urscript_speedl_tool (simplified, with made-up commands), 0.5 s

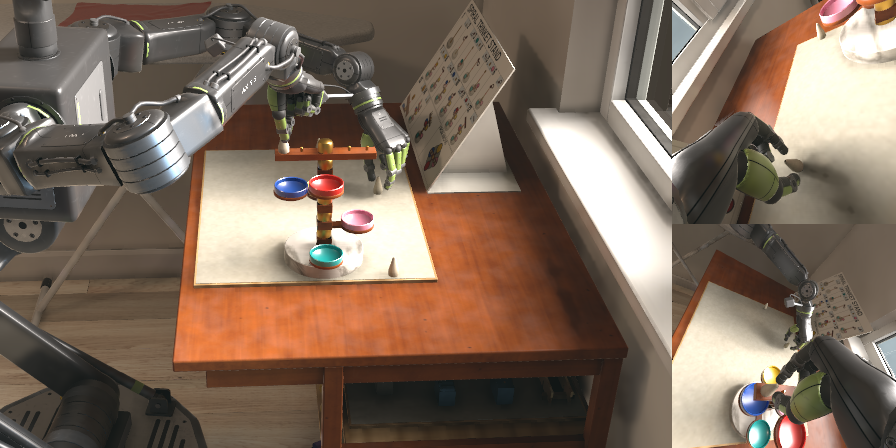R -67 724 1549, -1 100 3, 33 -2 94, 3, tips 13 34 123, 18 58 125, 6 45 63, -11 43 56, -22 42 51. L 104 944 1803, 0 100 0, -65 0 76, 16, tips 15 -25 124, 15 -69 125, 6 -44 75, -9 -40 66, -21 -39 59. Base. Camera 982, 1 50 86, 100 -2 0

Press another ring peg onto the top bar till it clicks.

right: speedl(in_tool([-0.185, -0.037, 0.008, 0.00, -0.08, -0.06]), a=5)
right: rq_move(214)
right: set_thumb([0.002, -0.012, 0.001])
right: set_index([-0.005, 0.016, 0.000])
right: set_middle([0.000, -0.002, 0.020])
right: set_ring([0.001, -0.007, 0.019])
right: set_little([0.000, -0.003, 0.010])
left: speedl(in_tool([0.003, 0.000, 0.012, 0.00, 0.00, 0.00]), a=5)
left: rq_move(247)
left: set_thumb([0.000, -0.013, 0.000])
left: set_index([0.003, 0.015, 0.000])
left: set_middle([0.000, 0.000, 0.000])
left: set_ring([0.000, 0.000, 0.000])
left: set_little([0.000, 0.000, 0.000])
set_base([0.000, 0.000, 0.000])
